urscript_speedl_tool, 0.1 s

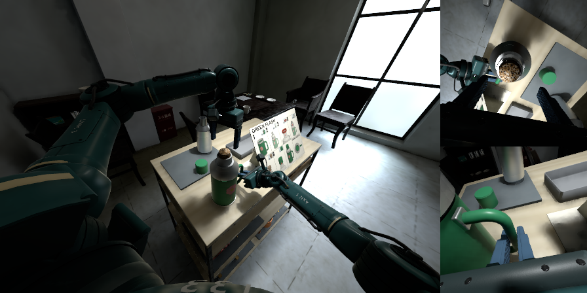R 94 499 488, -56 49 67, 77 1 64, 13. L 15 285 443, 0 100 1, -81 -1 59, 88. Base. Head 33 35. Camera 1446, 0 58 82, 100 0 0

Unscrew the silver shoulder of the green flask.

speedl(in_tool([0.000, 0.000, 0.000, 0.00, 0.00, 0.00]), a=5) # right
rq_move(254) # right
speedl(in_tool([0.032, -0.040, 0.038, -0.02, -0.02, 0.45]), a=5) # left
rq_move(50) # left
set_base([0.000, 0.000, 0.00])
set_head([0.00, 0.00])
